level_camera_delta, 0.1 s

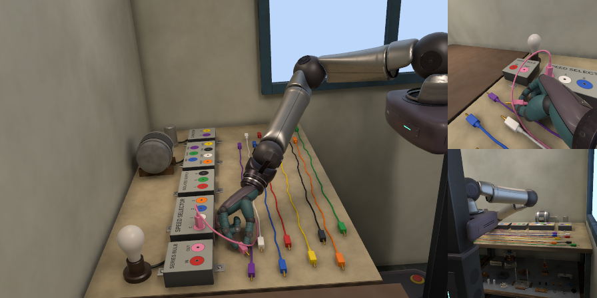R -5 565 759, 11 72 -69, -97 -7 -23, 1, tips 16 35 124, 16 60 125, 7 44 70, -10 40 62, -21 40 56. Base. Camera 580, -3 40 92, 100 8 0

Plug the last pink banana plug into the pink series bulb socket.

R499487500506499504499t500513495i502488496m500500497r500500497l500500499 B500500500
